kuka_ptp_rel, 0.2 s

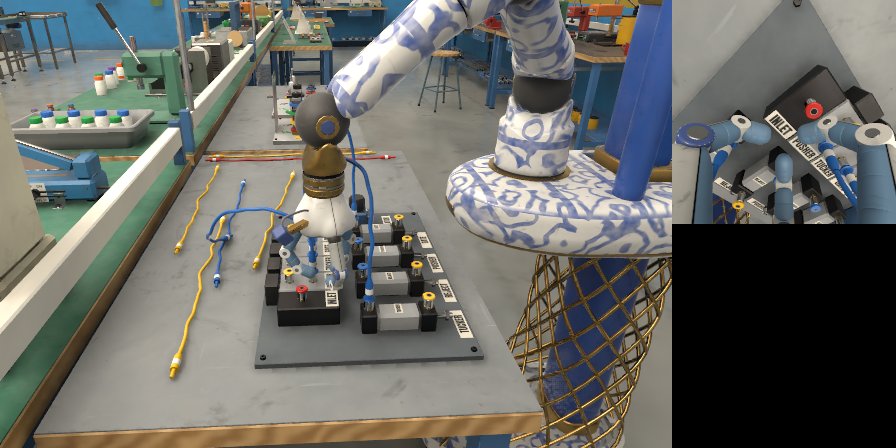R joints -57 50 -34 91 33 50 81, 487 284 890, 0 -1 -100, 34 -94 1, 30, tips 0 -23 132, 20 12 132, -20 11 132. Torso joints 570. Base. Camera 497 931 1309, -4 -89 -45, -100 4 -1

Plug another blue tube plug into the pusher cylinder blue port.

PTP_REL {A1 0.04, A2 0.25, A3 0.02, A4 -0.35, A5 0.00, A6 0.16, A7 0.12}
GRIP(30.1)
SET_base({forward 16.3, left 17.2, turn_left 0.00})
